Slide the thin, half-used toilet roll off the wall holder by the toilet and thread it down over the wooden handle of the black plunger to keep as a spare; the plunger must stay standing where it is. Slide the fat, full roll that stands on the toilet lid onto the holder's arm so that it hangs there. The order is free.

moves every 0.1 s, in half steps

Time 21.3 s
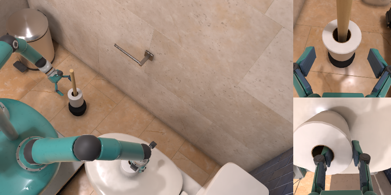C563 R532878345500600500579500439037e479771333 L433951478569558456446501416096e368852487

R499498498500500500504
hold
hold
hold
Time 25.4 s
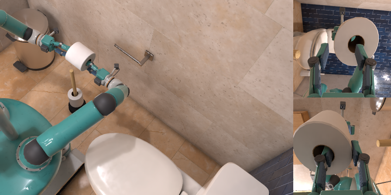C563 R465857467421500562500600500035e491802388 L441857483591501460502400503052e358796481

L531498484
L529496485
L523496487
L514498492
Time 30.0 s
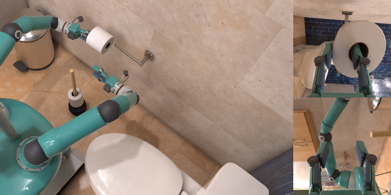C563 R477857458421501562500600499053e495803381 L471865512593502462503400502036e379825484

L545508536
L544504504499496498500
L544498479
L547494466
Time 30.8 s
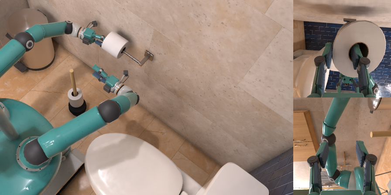C563 R477857458421500562500600499053e495803381 L491866505593504464504400501036e392833478

L525498480506500508500
L516496488505500506500
L508498491504500505500
hold
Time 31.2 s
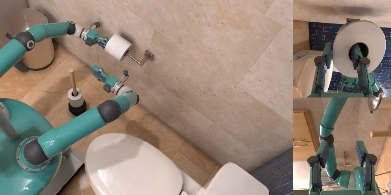C563 R477857458421501562500600499053e495803381 L494866503593509465509400498036e394830477

hold
L502498496500500500521
hold
hold
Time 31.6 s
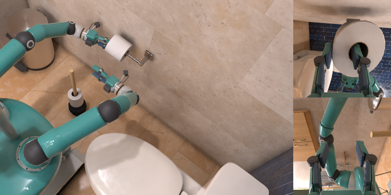C563 R477857458421501562500600499053e495803381 L494866503593509465509400498040e394830477

hold
hold
hold
hold
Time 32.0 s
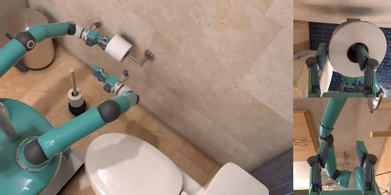C563 R477857458421500562500600499053e495803381 L494866503593509465509400498057e394830477

L498502501
L500508500
L499508498
hold
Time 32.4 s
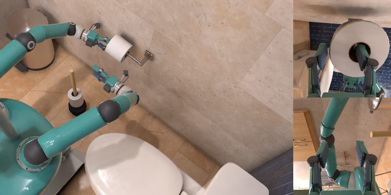C563 R477857458421500562500600499053e495803381 L494868503593509465509400498057e394832477

hold
hold
L498498501
L495500504
L482498509
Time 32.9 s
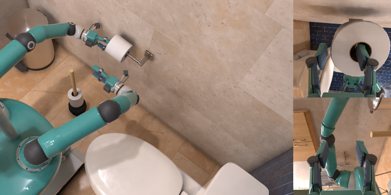C563 R477857458421500562500600499053e495803381 L494868503593509465509400498057e394832477

L473490514500500500511
L482472516
L501458514
L520464500
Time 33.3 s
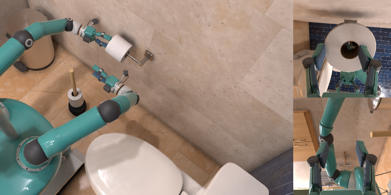C563 R477857458421500562500600499053e495803381 L491863507593509465509400498068e392829478

L531482481
L535494473
L533496474
L533496474
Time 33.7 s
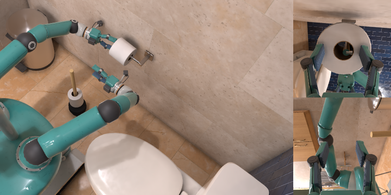C563 R477857458421500562500600499053e495803381 L499862502593509464509400498068e396830475

L530496477
L521496481
L511498489
hold
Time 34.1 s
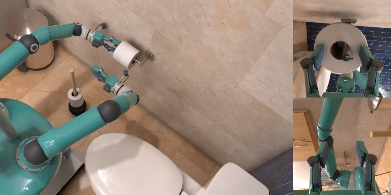C563 R477857458421500562500600499053e495803381 L503862498593509465509400498068e399830473

L502496499
hold
hold
R501496479500500500540 L485496504
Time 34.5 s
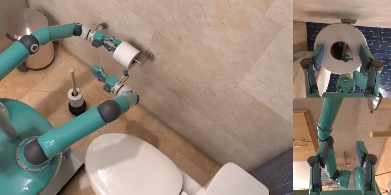C563 R477857457421500562500600499053e495803381 L503862498593509465509400498068e399830473

R505496458500500500540 L467494510
R506496450502500499540 L439488516
R505498454500500500538 L418484515500500500528
R502498470 L408478498
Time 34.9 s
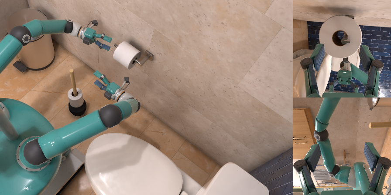C563 R478857448422500562500600499089e497800375 L489860501593509465509400498069e391821478

L413474479
L433478476
L458484482
L480492490
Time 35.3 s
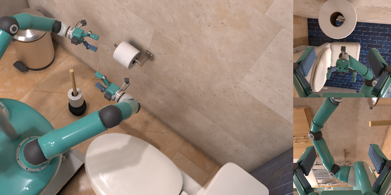C563 R478857447421500562500600499096e497800374 L476856497593509465509400498096e380807479

hold
hold
hold
hold
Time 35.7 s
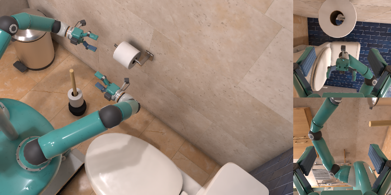C563 R478857447421500562500600499096e497800374 L476856497593509465509400498096e380806479

hold
hold
hold
hold
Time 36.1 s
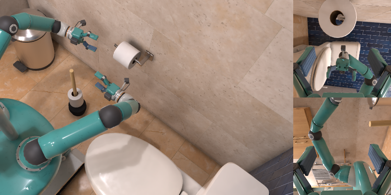C563 R478857447421500562500600499096e497800374 L476856497593509465509400498096e380806479

hold
hold
hold
hold
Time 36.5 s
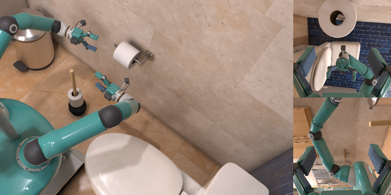C563 R478857447421500562500600499096e497800374 L476856497593509465509400498096e380806479

done
